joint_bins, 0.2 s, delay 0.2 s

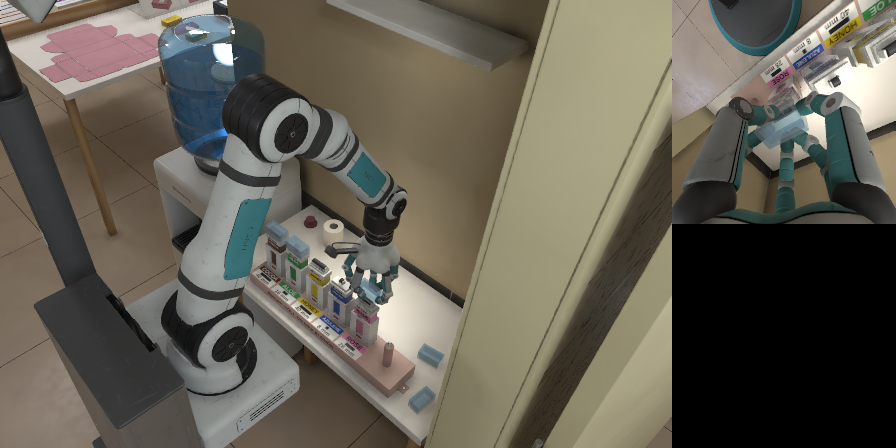R joints -1 18 125 -1 43 -2, 459 6 206, -10 -2 -100, 99 6 -10, 23, tips 0 -23 146, 31 -9 145, 5 17 144, -7 17 144, -34 -7 145. Torso joints 785. Base. Camera -191 -551 1185, 51 53 -68, 74 -68 3

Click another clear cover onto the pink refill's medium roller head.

128 131 128 128 124 128 13 128 128 128 128 128 128 128 128 128 128 128 128 128 128 128 128 128 128 128
